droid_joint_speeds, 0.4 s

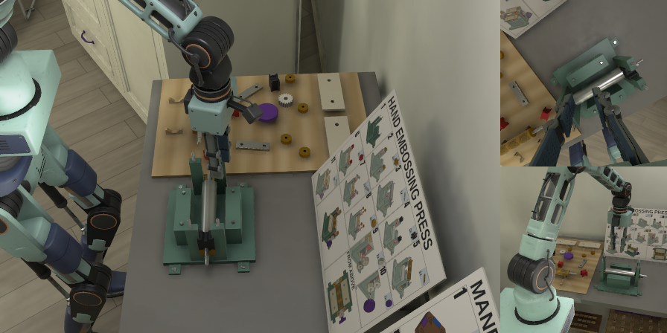R joints 19 29 -6 95 3 57 -9, 500 -206 187, 0 0 -100, -29 -96 0, 34. Torso joints 419. Base. Camera 575 -966 1046, -1 65 -76, 100 -2 -3

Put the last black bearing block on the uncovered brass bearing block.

[-0.49, 0.03, -0.06, 0.04, 0.04, -0.06, 0.99, 0.76, 0.000, 0.000, 0.000, 0.000]
